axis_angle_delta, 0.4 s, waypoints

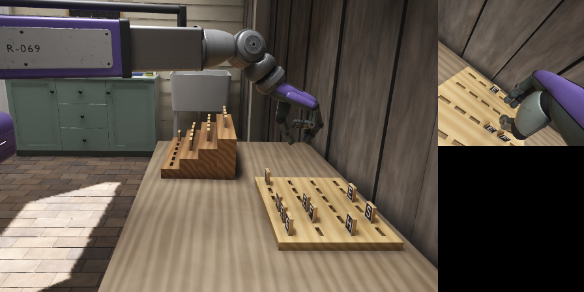R 740 217 174, 11 1 -99, 99 1 11, 20, tips 15 30 122, 24 65 123, 7 65 123, -9 31 78, -18 32 70. Base. Camera 526 -543 382, 5 96 -29, 100 -4 3

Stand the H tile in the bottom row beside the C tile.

position: 6.4 -10.2 -3.4; rotation: -0.38 0.34 -0.86 0.6; gripper: 2.0; thumb: 0.0 0.0 0.0; index: 0.0 0.0 0.0; middle: 0.0 0.0 0.0; ring: 0.0 0.0 -0.1; little: 0.0 0.0 0.1
base: 0.0 0.0 0.0
